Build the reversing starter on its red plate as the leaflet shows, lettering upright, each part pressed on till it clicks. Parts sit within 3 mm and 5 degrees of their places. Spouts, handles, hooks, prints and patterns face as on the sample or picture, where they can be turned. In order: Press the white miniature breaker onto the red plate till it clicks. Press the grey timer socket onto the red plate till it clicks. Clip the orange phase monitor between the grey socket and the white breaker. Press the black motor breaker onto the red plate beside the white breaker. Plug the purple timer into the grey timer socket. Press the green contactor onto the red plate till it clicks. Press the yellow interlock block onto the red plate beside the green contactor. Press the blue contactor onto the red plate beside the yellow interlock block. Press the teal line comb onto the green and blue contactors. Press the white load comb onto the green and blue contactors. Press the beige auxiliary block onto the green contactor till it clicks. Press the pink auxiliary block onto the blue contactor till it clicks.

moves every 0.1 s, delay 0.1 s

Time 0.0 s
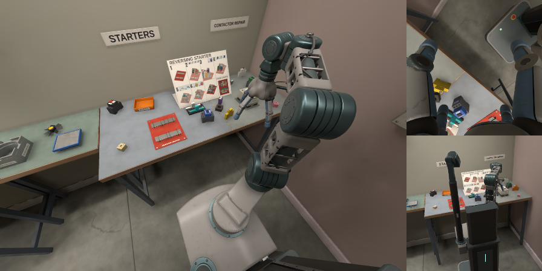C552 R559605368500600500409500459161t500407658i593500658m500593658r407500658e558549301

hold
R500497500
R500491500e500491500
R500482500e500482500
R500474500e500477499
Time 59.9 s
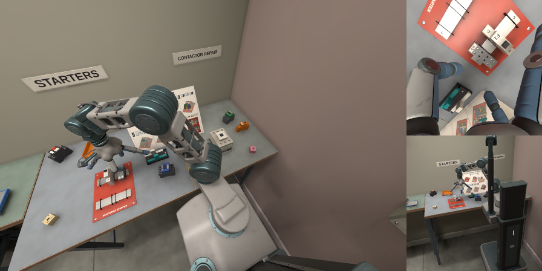C552 R406645326499600500470499595058t500461657i623500639m500538656r377500639e474557314

R547491521500514500500t500499500i501500499m500501501r499500500
R548495522500514500500t500498501
R550497523500513500500
R551499524499513500500
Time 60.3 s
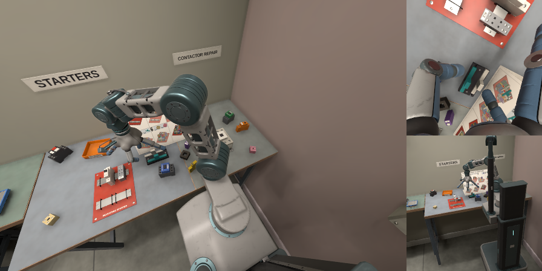C552 R425640335498600500490500599055t500462657i624500638m500536657r376500638e493552317

R550500523499514500500
R550500523500514500500
R550500523500514499500
R551500523500514499500
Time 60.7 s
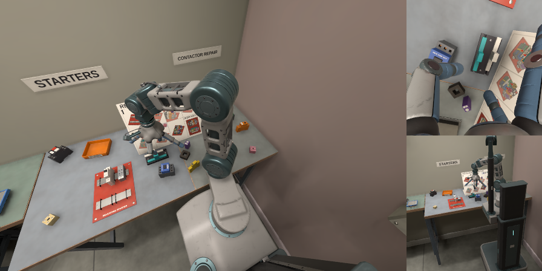C552 R447640345497600500510500600060t500461658i624500638m500539658r376500638e511550317

R550500523500514500500
R550500523500514500500
R550499523500514500500
R550500523500514500500
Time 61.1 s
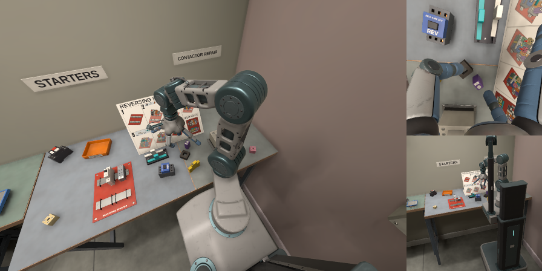C552 R468640355497600501530500595060t500461658i624500638m500539658r376500638e524549314

R550500523501514500500
R550500524501514500500e521501496
R550500523500514500500
R550500523500514500500
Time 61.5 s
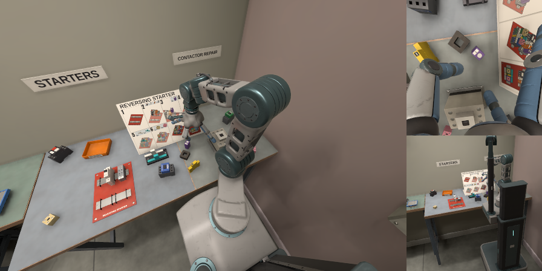C552 R490640365496600502549500587060t500461658i624500638m500539658r376500638e535549311

R550500523501514500500
R550500523501514500500
R550499523501514500500
R550499523501514499500
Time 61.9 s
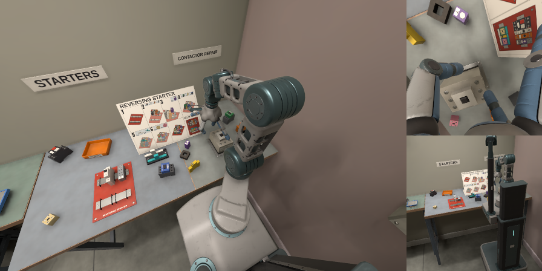C552 R511640375496600503566501575060t500461658i624500638m500539658r376500638e540549311

R550500523500514499500
R550501523500514500500
R550501523501513500500
R549502523502513500500
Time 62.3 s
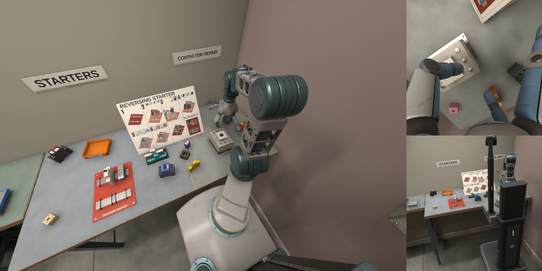C552 R533640385496600504580501559060t500461658i624500638m500539658r376500638e544549316

R547504522501514500500e516504518
R546506522501513500500
R544510520501512499500
R539516517501509499500
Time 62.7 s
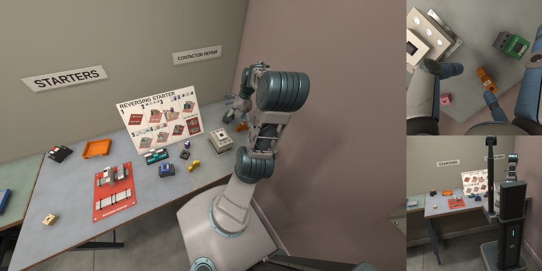C552 R553641395496600505590501543060t500461658i624500638m500539658r376500638e550551324

R530521514501506500500
R517519508
R505514503
R499507500
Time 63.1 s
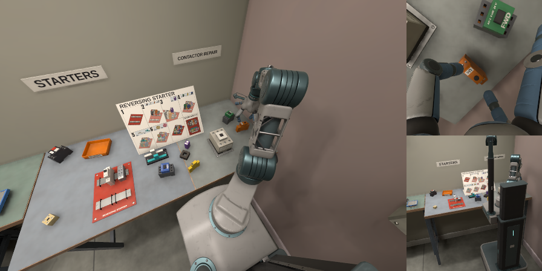C552 R566649401497600506594501534060t500461658i624500638m500539658r376500638e555554332

R499502500500500499500
R500500500
hold
R500501500
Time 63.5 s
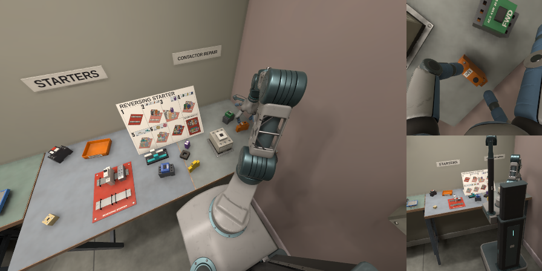C552 R566651401498600506594500534060t500461658i624500638m500539658r376500638e555555333

R500505499
R500509499
R500513500
R500515500t500509500m500491500
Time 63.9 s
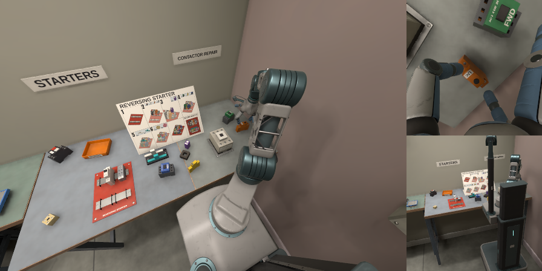C552 R566653401498600506594500534060t500461658i624500638m500539658r376500638e555555334

R500514499t500513500m500488500
R500509499t500513500m500487500
R500504500t500505498m500493498
Rt500513493i497500503m500479490r503500503
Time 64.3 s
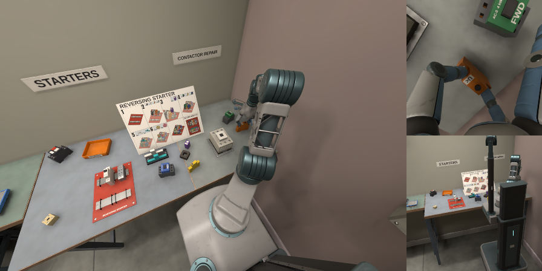C552 R566658401498600506594500534042t500471659i624500638m500531658r376500638e556556336

Rt500522487i494500505m500465479r506500505
Rt500527485i493500506m500460474r507500506
R500498500t500526486i493500506m500461475r507500506
R500492500t500527486i493500505m500460475r507500505
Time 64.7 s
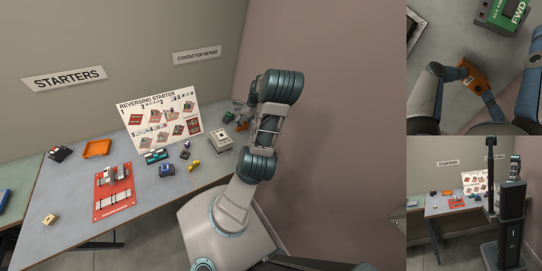C552 R566659401498600506594500534038t500472656i619500642m500529657r381500642e556556336

R495484500t500526486i493500505r507500505
R482476500i493500505r507500505
R468471500i493500505r507500505
R457470499i493500505r507500505
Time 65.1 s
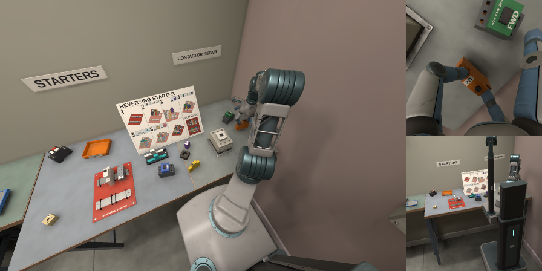C552 R563653401498600507594500534038t500472656i611500648m500529657r389500649e553555333

R452472497i496500503r504500502
R449476494i499500500m500460474r500500499e482494486
R448479491500498500500i503500498r497500498
R448481488500493500500r498500499
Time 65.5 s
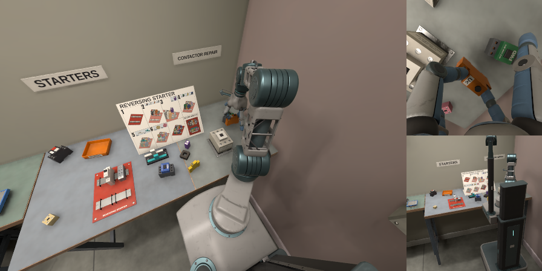C552 R544641400498600507594499534038t500472656i606500652m500529657r394500652e545551327

R447483486500488500500i503500498r503500502
R447486484499484500500r502500501
R448489481499481501500r499500500
R448491479499480501500t500526487r500500499
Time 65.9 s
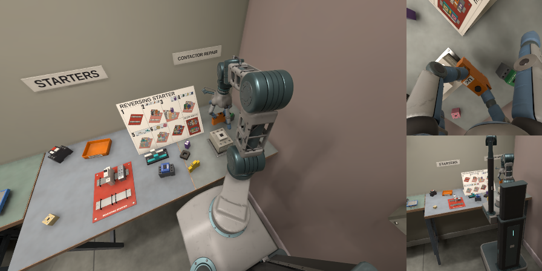C552 R524634394498600507589499545038t500472656i608500651m500529657r394500652e538550321

R448492478500480500500
R448495476500480500500
R449497474499481500500m500459474r506500503e492500497
R451499473499481501500r508500504
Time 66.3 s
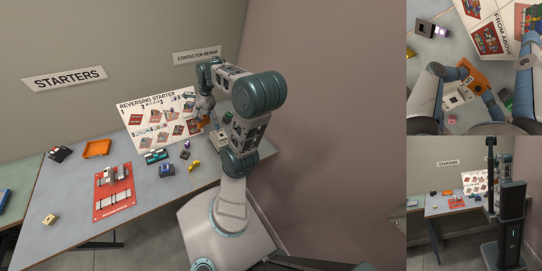C552 R499631384496600506570499572038t500472656i609500650m500529657r395500652e533549317

R451500473500481501500
R451501471500480500500
R451502470500480500500
R452502471499481500500
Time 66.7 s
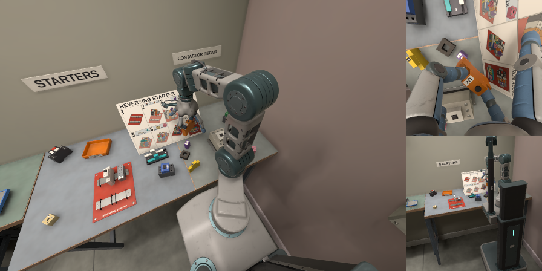C552 R478630372495600504547499588038t500472656i609500650m500529657r402500655e528549316

R451502471499481501500
R451502471500481501500
R451502471500480500500
R451502471500480500500
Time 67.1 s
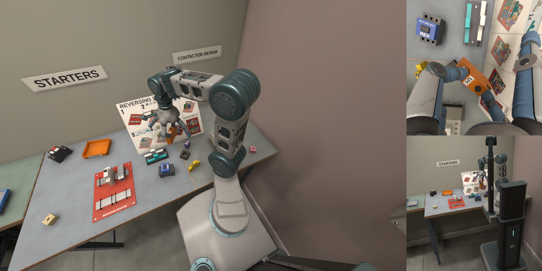C552 R457632359494600502520499598038t500472656i609500650m500529657r402500656e519549317

R451502471499481501500
R452501470499481501500
R452501471500481500500
R451502471500481500500
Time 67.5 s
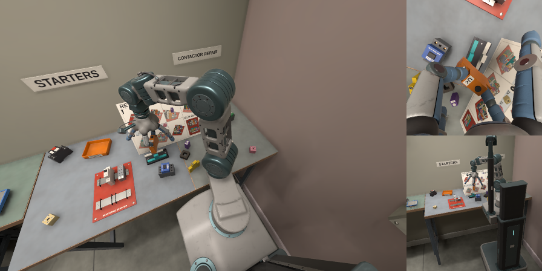C552 R436632346494600499491500600038t500472656i609500650m500529657r402500656e504551318

R451502471500481501500
R452502471500483501500
R452502471500487501500
R452503471500492501500
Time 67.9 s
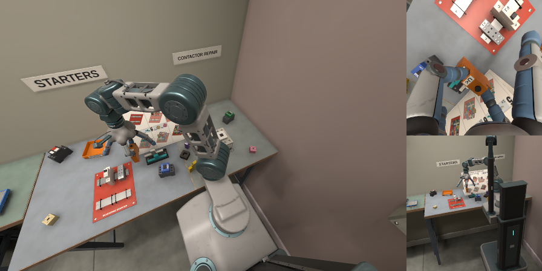C552 R415633333494600498464500593038t500472656i609500650m500529657r402500656e487554317

R454504472
R458505475
R464506478
R475507485e478511495
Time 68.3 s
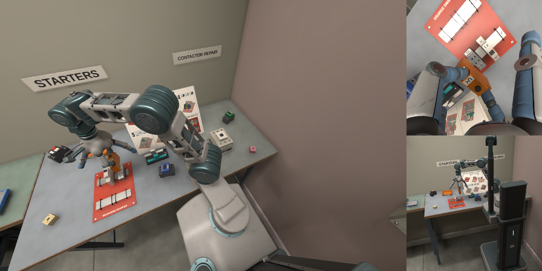C552 R396635321494600497457500590038t500472656i609500650m500529657r402500656e470559313

R487506492e488508499
R496503498
hold
hold
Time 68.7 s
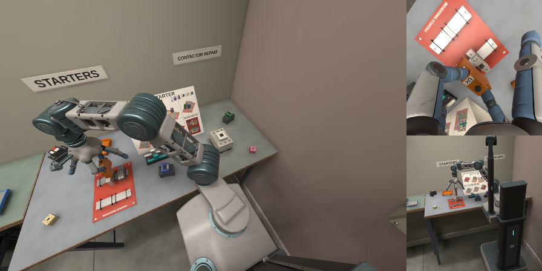C552 R388638317494600497458500591038t500472656i609500650m500529657r402500656e463562311

hold
R500506501t500525488m500459473
R500514501501500501500
R501522501
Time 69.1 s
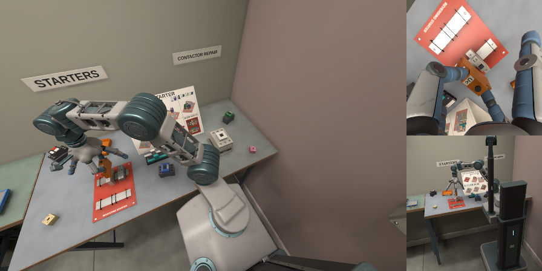C552 R388639317494600497458500591038t500472656i609500650m500529657r402500656e463562311

R501527501
R500529501
R500526500
R501518500
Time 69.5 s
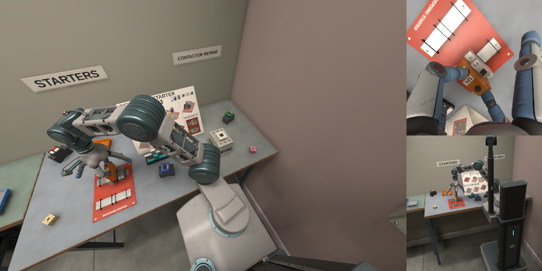C552 R388650317493600498458499591038t500472656i609500650m500529657r402500656e462564312

R501511500
R500509500
R500509500
R500509500
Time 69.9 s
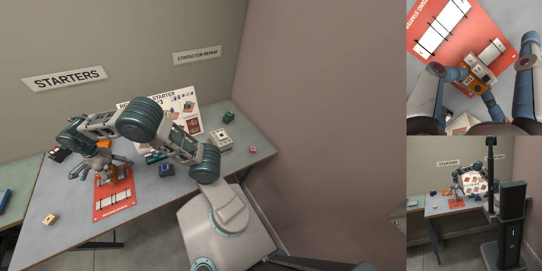C552 R388656317493600498458499591038t500472656i609500650m500529657r402500656e460566312

R501510500
R501513500
R500515500t500527485m500460475
R500515500
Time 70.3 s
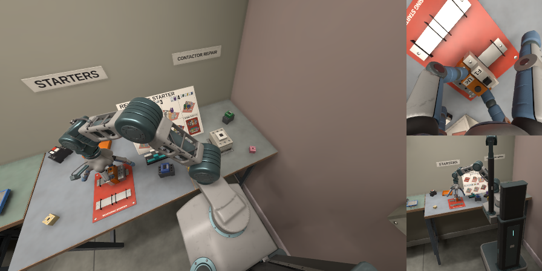C552 R388658318492600498458498591038t500472656i609500650m500529657r402500656e459566312

hold
hold
R500507500
R500502500
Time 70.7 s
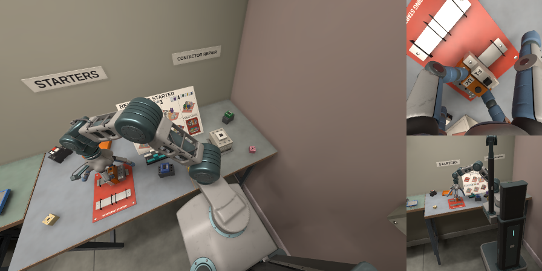C552 R388658318492600498458498591038t500472655i609500650m500529656r402500656e459566312

R500499500
R500497500
R500497500
R500497500
hold
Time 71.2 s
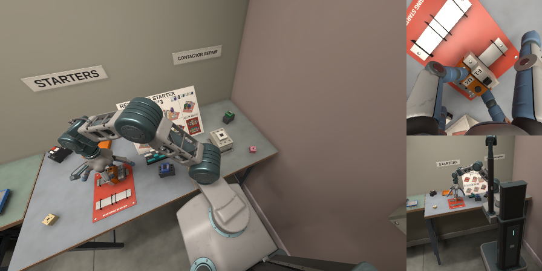C552 R389658317493600498458499591038t500472655i609500650m500529657r402500656e460566312

hold
R500498500t500514494m500478490
R500499500t500501500m500501500
Rt500498500m500502500
Rt500496500m500504500
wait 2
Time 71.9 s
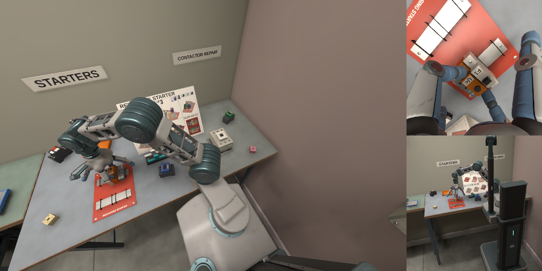C552 R388657317493600498458499591046t500468656i609500650m500533657r402500656e460566312

Rt500498500i505500496m500502500r491500495
Rt500497501i510500493m500502500r483500490
R500497500t500497501i510500492m500502500r482500489
R500491500t500497501i509500492r484500489
R500481500r489500491
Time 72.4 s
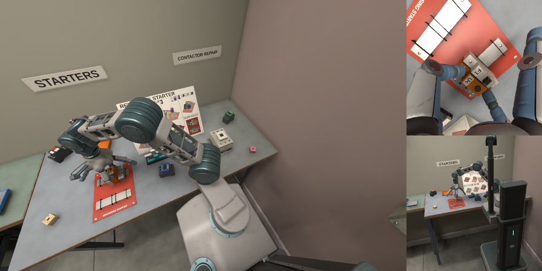C552 R389657317493600498458499591051t500466656i615500646m500535657r392500650e460566312

R500471500i505500496m500501500r492500494
R500469500
R500476500
R500486500i501500499r499500499
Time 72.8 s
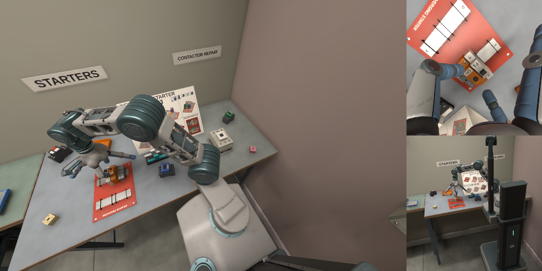C552 R388647317493600498458499591054t500463657i623500639m500536657r377500639e462563311

hold
hold
hold
B499500502
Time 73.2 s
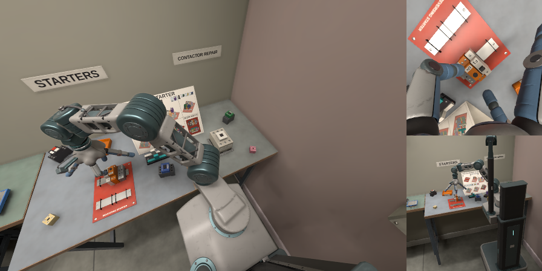C552 R388643317493600498458499591055t500463657i624500638m500537657r376500638e463562311

B497500509
B493500520
B489500531
R500499498 B486499540
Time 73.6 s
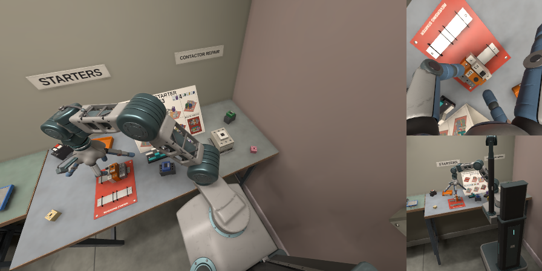C552 R388643317493600498458499591055t500463657i624500638m500537657r376500638e463562309

B483499548
B481499555
R500500499 B478499561
B476498567
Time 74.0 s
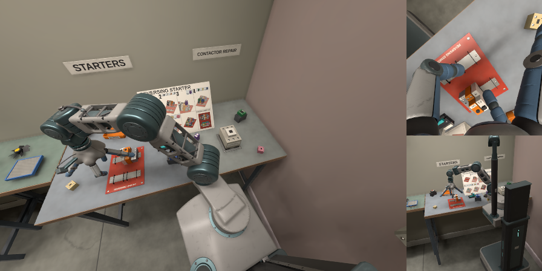C552 R388643317493600498458499591055t500463657i624500638m500537657r376500638e463562311

B474498571
R500499499 B473498574
B472498575
B472498577
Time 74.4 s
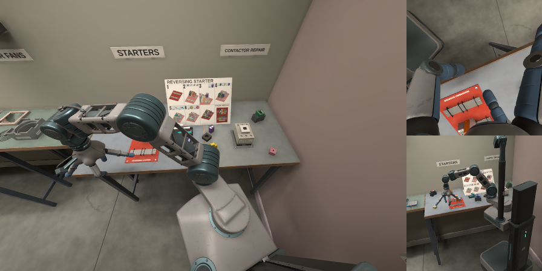C552 R388643317493600498458499591055t500463657i624500638m500537657r376500638e463562311

B472498577
B473498575
B474498572
B476498567
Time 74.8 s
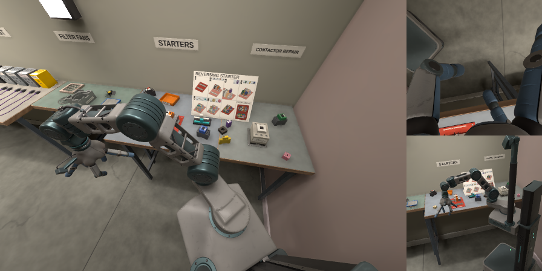C552 R388643317493600498458499591055t500463657i624500638m500537657r376500638e463562311

B478498561
B480499554
B483499546
R501500501 B486499539
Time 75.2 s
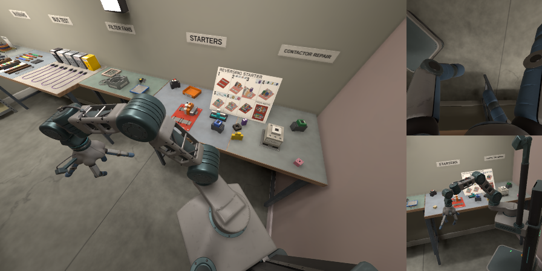C552 R388643317493600498458499591055t500463657i624500638m500537657r376500638e463562311

B489499531
B492499521
R501500502 B496499510
B501499505
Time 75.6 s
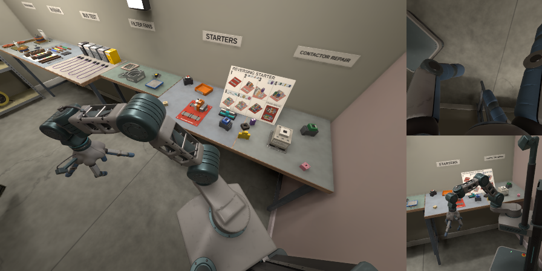C552 R388643317493600498458499591055t500463657i624500638m500537657r376500638e463562311

B509500509
B517500521
B526500533
B534501544
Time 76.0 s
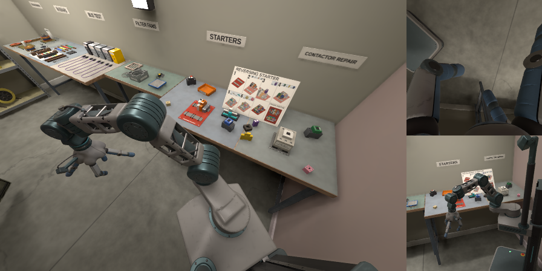C552 R388643317493600498458499591055t500463657i624500638m500537657r376500638e463562311

R499500500 B542502553
B548503560
R499501499 B554503565
B559504570
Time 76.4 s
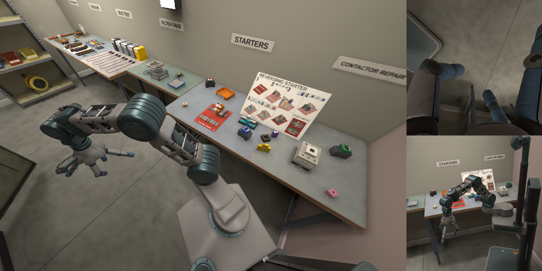C552 R388643317493600498458499591055t500463657i624500638m500537657r376500638e463562311

B563505574
B566505577
B568505577
B568506578
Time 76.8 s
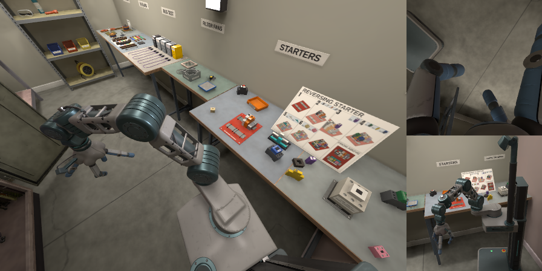C552 R388643317493600498458499591055t500463657i624500638m500537657r376500638e463562311

B566506577
B564505572
B561505566
B557504563
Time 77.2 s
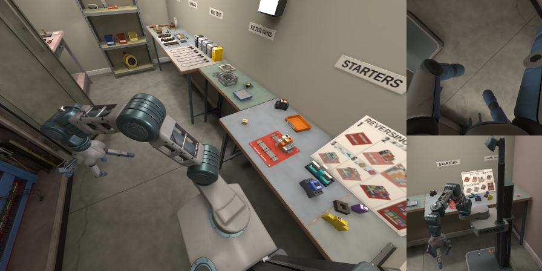C552 R388643317493600498458499591055t500463657i624500638m500537657r376500638e460562312

B552504557
B545503549
B538503541
R501499500 B530502531
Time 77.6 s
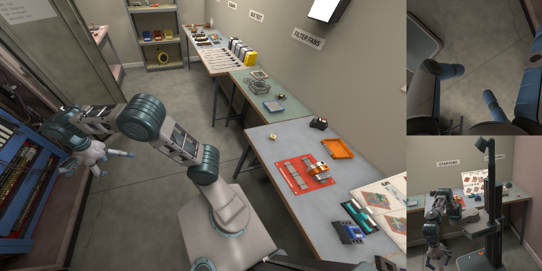C552 R388643317493600498458499591055t500463657i624500638m500537657r376500638e461562311

B522502522
R501499501 B513501512
R501499501
B500501498
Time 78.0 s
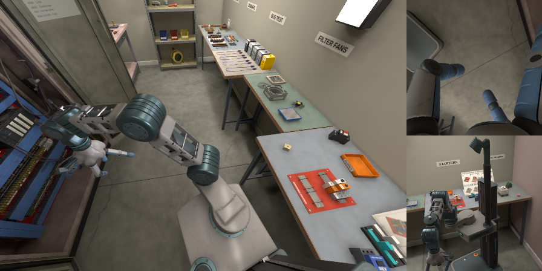C552 R388643317493600498458499591055t500463657i624500638m500537657r376500638e463562311

B500501493
B502501487
B503501480
B503501474
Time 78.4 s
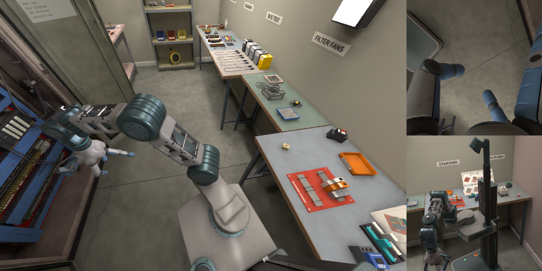C552 R388643317493600498458499591055t500463657i624500638m500537657r376500638e463562311

R501500501 B504501468
R501500501500501500500 B505501463
B506501457
B506501451
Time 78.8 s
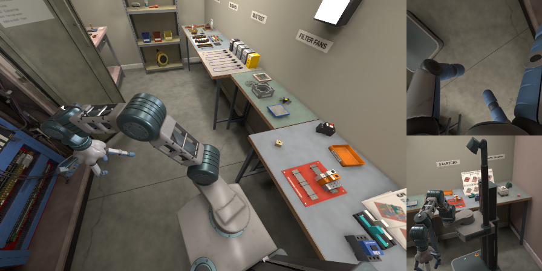C552 R389643318493600498458499591055t500463657i624500638m500537657r376500638e463562311

B506501446
B507501441
R500500501 B508501437
B509501432
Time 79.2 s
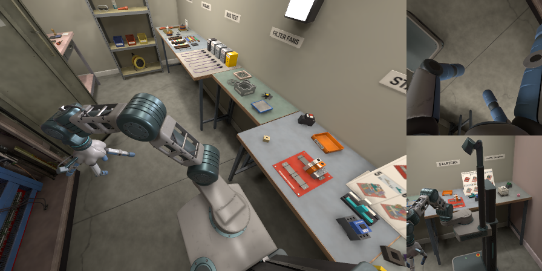C552 R389643318493600498458499591055t500463657i624500638m500537657r376500638e464562313

B509501427
B510501423
B510501420
R501500501 B510500418
